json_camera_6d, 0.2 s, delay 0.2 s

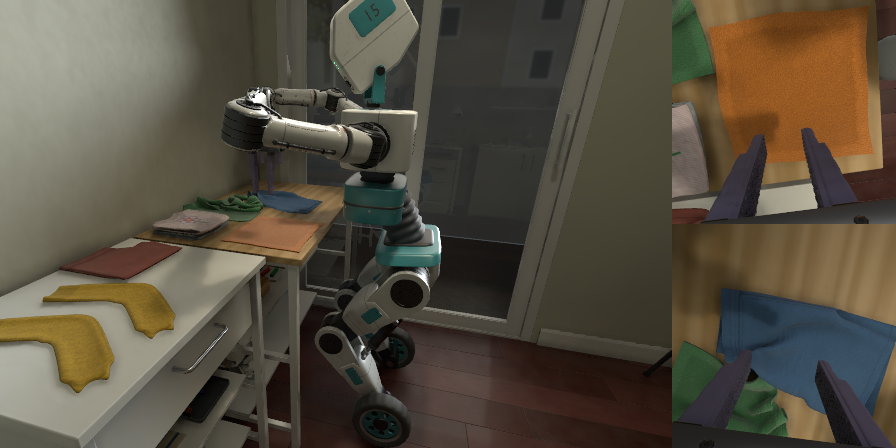R -275 -265 1393, 1 94 33, 97 7 -23, 69. L -222 -105 1015, -3 94 34, 97 11 -22, 39. Base. Camera 1163, 3 -94 -34
{"right": {"position": [-0.275, -0.265, 1.393], "rotation": [0.245, -0.324, 0.914, 0.969, 0.073, -0.234], "gripper": 0.069}, "left": {"position": [-0.222, -0.105, 1.015], "rotation": [0.243, -0.323, 0.915, 0.970, 0.111, -0.218], "gripper": 0.039}, "base": [0.000, 0.000, 0.000]}

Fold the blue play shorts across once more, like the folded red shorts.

{"right": {"position": [-0.303, -0.249, 1.408], "rotation": [0.245, -0.330, 0.912, 0.968, 0.022, -0.252], "gripper": 0.069}, "left": {"position": [-0.205, -0.121, 1.082], "rotation": [0.234, -0.322, 0.917, 0.972, 0.109, -0.210], "gripper": 0.028}, "base": [0.000, 0.000, 0.000]}
